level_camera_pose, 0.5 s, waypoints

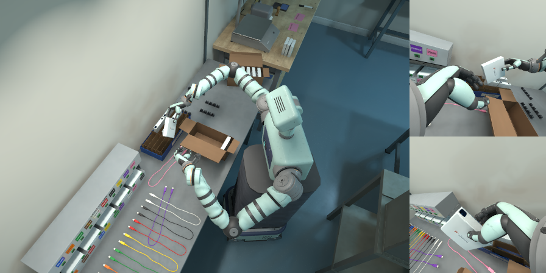R -142 1098 884, -18 49 -85, -93 19 31, 18, tips 13 25 104, 20 55 106, 5 55 105. L -61 1090 689, 25 44 86, 97 -8 -24, 28, tips 12 -19 104, 20 -59 105, 6 -60 105. Base. Camera 1348, 3 81 58, 100 -3 0
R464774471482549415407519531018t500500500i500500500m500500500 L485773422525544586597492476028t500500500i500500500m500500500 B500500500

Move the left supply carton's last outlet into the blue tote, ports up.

R461777502495589455409515540003t502516495i499492498m500492497 L513773442519585549594499465028m500501500
